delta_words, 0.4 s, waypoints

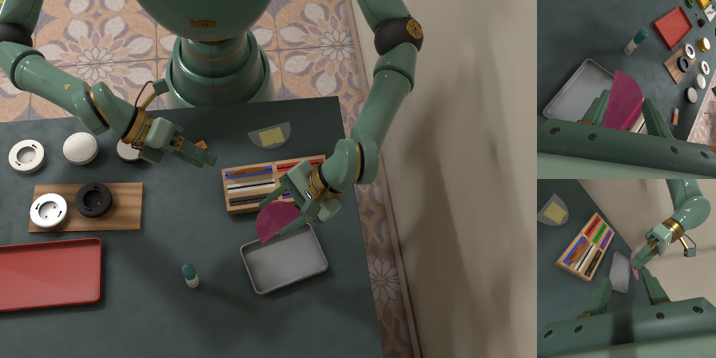R -110 982 487, 82 53 -21, 45 -82 -35, 50. L 26 1057 406, -64 75 -19, -60 -32 74, 54. Camera 1191, 1 91 42, 100 -1 0

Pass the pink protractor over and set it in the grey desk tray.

R right 0 tipaway 0 L right 22 down 53 near 42 tipnear 9 ccw 2 tipright 12 close 6
